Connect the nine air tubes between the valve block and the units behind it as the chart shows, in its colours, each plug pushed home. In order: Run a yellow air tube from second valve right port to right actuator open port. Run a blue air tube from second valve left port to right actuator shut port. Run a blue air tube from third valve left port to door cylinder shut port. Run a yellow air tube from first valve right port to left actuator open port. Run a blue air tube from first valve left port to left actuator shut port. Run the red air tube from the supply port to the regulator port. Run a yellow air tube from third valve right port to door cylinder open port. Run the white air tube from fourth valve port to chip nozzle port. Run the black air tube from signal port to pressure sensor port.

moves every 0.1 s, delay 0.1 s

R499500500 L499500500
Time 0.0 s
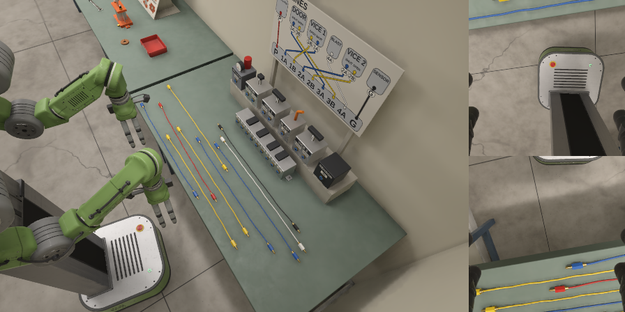C557 R438722345500600500463500593126t518426647i518574647m482574647r482426647e378682302 L405704412500600500537500407126t518574647i518426647m482426647r482574647e337669392

hold
hold
hold
L499499499
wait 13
L500500501500499500500t500499500i500501500m500501500r500499500
R500499500500502500500t500506500i500494500m500494500r500506500 L504502506500493500500t500494500i500506500m500506500r500494500
R501499502500505500500t500512500i500489500m500489500r500511500 L508504513500485500500t500488500i500512500m500512500r500488500
R501499504500509500500t500511500i500489500m500489500r500511500e502496502 L514507522500474500500t500489500i500512500m500512500r500488500
R502499506500512500500t500509499i500490499m500490499r500511499e503494502 L518510530500465500500t500491500i500511500m500511500r500489500
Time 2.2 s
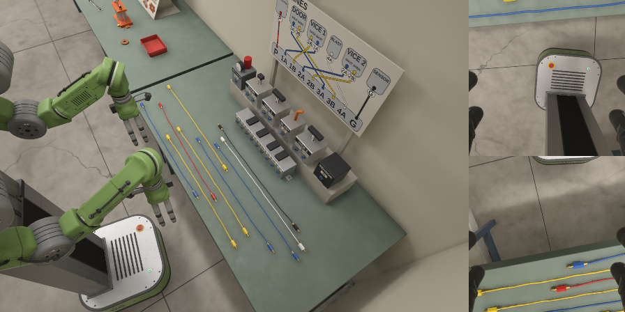C557 R438722346500600500468500595114t518435647i518565647m482565647r482435647e379682302 L408705415500600500550500413114t518565647i518435647m482435647r482565647e342671393

R502498508500515500500t500506500i500489500m500489500r500511500e504495503 L521513537500456499500t500494500i500511500m500511500r500489500e517509507
R503498509500517500500t500505500i500489500m500489500r500511500e506499505 L522514542501449499500t500495500i500511500m500511500r500489500
R502498509500518500500t500505500i500488500m500488500r500512500e507501506 L521512544501445500500t500495500i500511500m500511500r500489500e519505511
R502498509500518500500t500507500i500489498m500489498r500511498 L518512543501444500500t500493500i500511497m500511497r500489497
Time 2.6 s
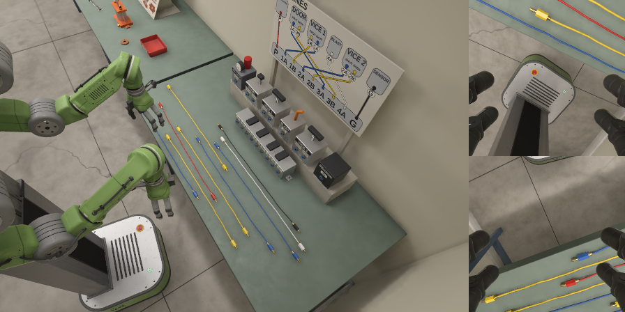C557 R439722349500600500492500600091t518444647i518551647m482551647r482450647e381681304 L418712433499600499595500470090t518556647i518450647m482450647r482550647e353673400

R502497509500518500500t500508500i500489493m500489493r500511493e506497505 L515510541501445499500t500492500i500511493m500511493r500489493e523504520
R502498509500518500500t500508500i500488487m500488487r500512487e503496503 L512510540501445499500t500491499i500512487m500512487r500488487e522508521
R502498509501518499500t500509498i500488486m500488486r500512486e505497505 L508508538501445499500t500491497i500512487m500512487r500488487e511504512
R502498509501518499500t500509494i500489490m500489490r500511490 L504508537501445499500t500491494i500511491m500511491r500489491
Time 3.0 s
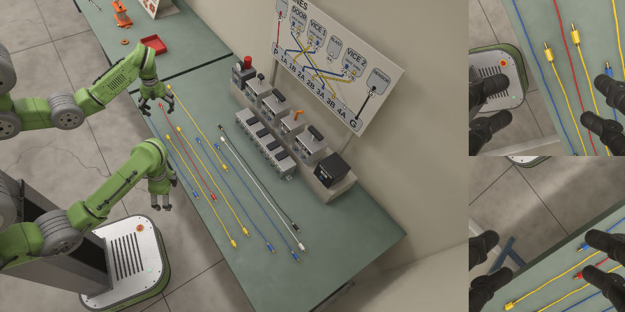C557 R440721353500600500515500599067t518453647i518536637m482536637r482464637e383680306 L423716448499600499593501537066t518546646i518464637m482464637r482536637e362674408

R503498509500518500500t500509491i500489496m500489496r500511496 L501506535501445500500t500491491i500511496m500511496r500489496
R503499508500518500500t500510488i500490499m500490499r500510499 L499506534501445500500t500489487i500509499m500509499r500490499
R503498509500518500500t500511490i500495500m500495500r500505500e506497506 L496505533501444500500t500489489i500506499m500506499r500494499
R502498509500518500500t500509493i500495500m500495500r500505500 L493504532501445500500t500492494i500506500m500506500r500494500
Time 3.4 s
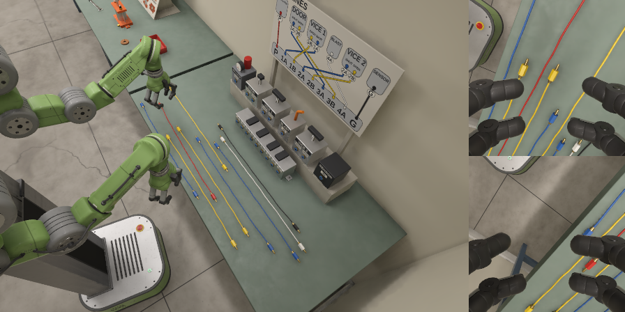C557 R442720357500600500543500590039t518468634i518523631m482523631r482477631e386680309 L424719464500600499530501595038t518531632i518477631m482477631r482523631e368677416

R502498509500518500500t500507497i500496500m500496500r500504500 L489503530501445500500t500494498
R502498508501518500500t500507499i500496500m500496500 L486502529501445499500t500495500i500503500m500503500r500497500
R503497508501518500500t500506500e506496506 L483501527501445500500t500495500
R502497508500518500500t500505500e505495506 L481500526501445500500t500498500i500501499m500501499r500499499e500502508
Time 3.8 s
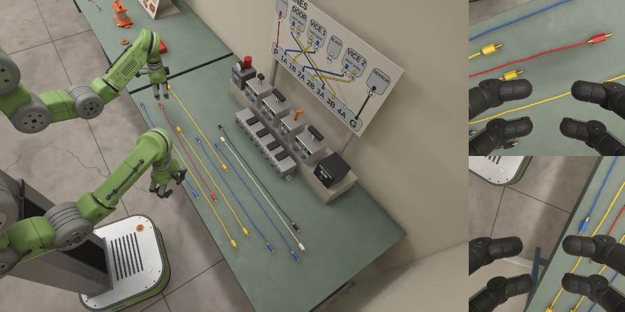C557 R444720361500600500565500576026t518477631i518519631m482519631r482481631e389680312 L419721477500600499454501589027t518524631i518481631m482481631r482519631e368680423

R502498508500518499500t500504500 L478499524501446500500t500495498i500508496m500508496r500492496
R503498508500518499500t500502498i500494497m500494497r500506497 L474498523500446500500t500497500i500501500m500501500r500499500
R503498509501518500500t500501500i500499500m500499500r500501500e506497507 L471496523500445500500t500496499i500504499m500504499r500496499
R503498509501518500500t500501500i500501500m500501500r500499500e506495507 L469496521500446500500t500498501i500496502m500496502r500504502e490499510
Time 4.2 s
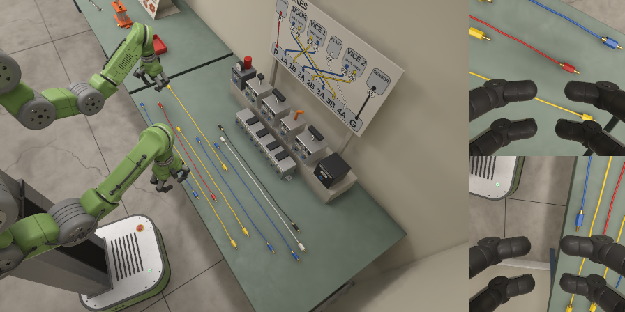C557 R445719365500600499580500560020t518481630i518516629m482516629r482484629e391679315 L411720486500600499409500541019t518520630i518485629m482485629r482515629e366681428

R502498507500516500500 L469496517500451500500i500497501m500497501e489497507
R502498505500513500500 L472495514501458500500e490496505
R501499503500510500500 L478496509501468500500e493498504
R501499502501507500500 L484497505500479501500e495499504
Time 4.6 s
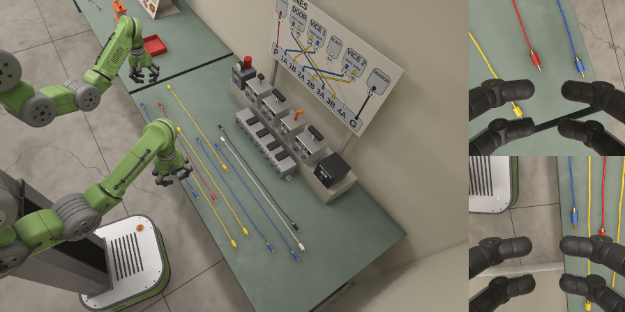C557 R446719368500600499592501540021t518481630i518518630m482518630r482481630e393678317 L398719494501600500404501472021t518518630i518482630m482482630r482518631e362680430

R500499500501504499500 L492498502500489501500e498499502
hold
R499499499500500500500 L499499499
hold
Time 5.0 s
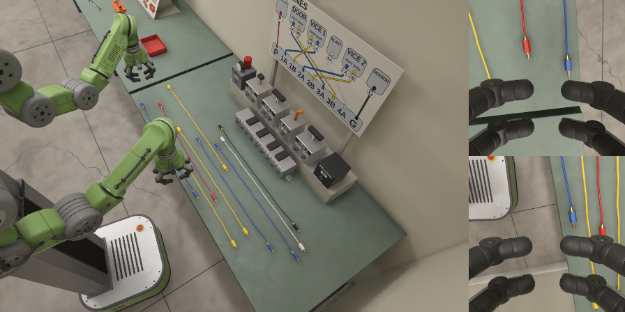C557 R446718369500600500593500536021t518481630i518518630m482518630r482481630e393679317 L396719495500600500407500462021t518518631i518482630m482482630r482518631e361680430

hold
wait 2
L500498498
R499499497 L500497497
L499498497
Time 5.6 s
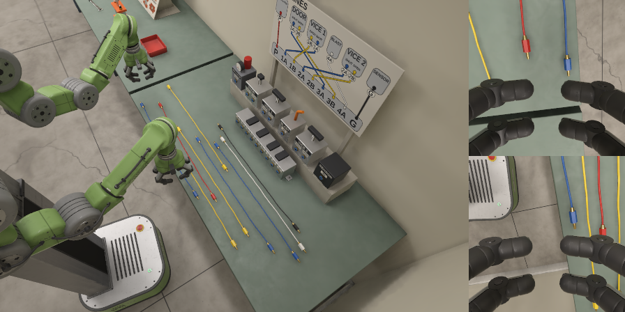C557 R446718369500600500593500537021t518481630i518518630m482518630r482481630e393679317 L396718494500600500407500463021t518518631i518482630m482482630r482518631e361679430

hold
L499499499
hold
R500502499 L500501499
R500507499e501508501 L499506499e500507500
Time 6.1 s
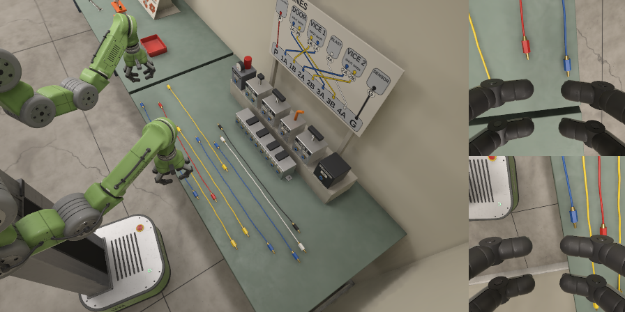C557 R446719369500600500593500537021t518481630i518518630m482518630r482481630e393679317 L396719494500600500407500463021t518518631i518482630m482482630r482518631e361680430

R499515499e500515500 L499514498e500515500
R499523499e500522500 L499522498e500522500
R500525499e500524500 L500525499e500524500
R500524498e500524500 L500524499e500524501
